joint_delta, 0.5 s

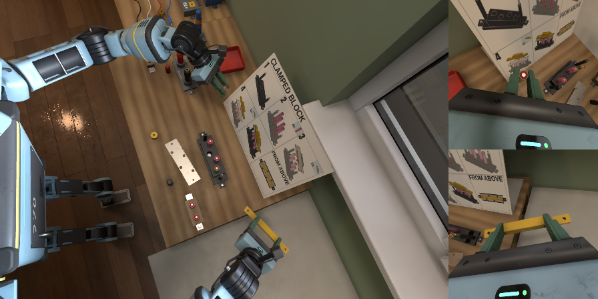R joints 98 41 -74 75 -101 45 -1, 722 -226 143, 63 41 -66, 54 -84 0, 79. L joints 84 39 -41 79 -109 72 -15, 686 261 174, 53 -43 -73, -63 -77 0, 17. Torso joints 446. Base. Camera 517 -154 919, 16 26 -95, 97 -21 11

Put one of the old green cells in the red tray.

R500500500500500500500490 L531518500385408456590483 B500500500
